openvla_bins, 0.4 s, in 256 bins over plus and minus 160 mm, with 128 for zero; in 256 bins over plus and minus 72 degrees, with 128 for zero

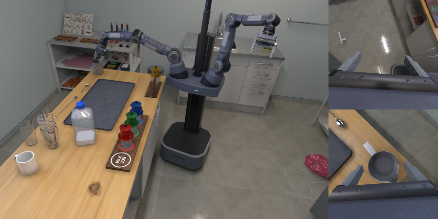R -592 -442 2097, -38 88 28, -64 -47 61, 104. L 611 -348 1483, -31 95 6, -88 -31 37, 110. Base. Camera 992, 6 -82 -57

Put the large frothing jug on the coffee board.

125 140 135 128 128 128 241 128 128 128 128 128 128 255 128 128 128
